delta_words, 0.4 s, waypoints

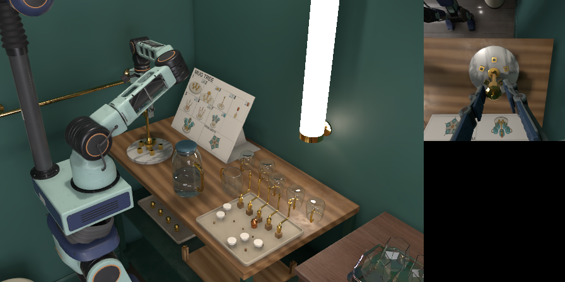R -288 891 1776, -1 100 0, -79 0 61, 40. Base. Camera 1894, -1 51 86, 100 2 0

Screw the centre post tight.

R down 1 ccw 23 close 21
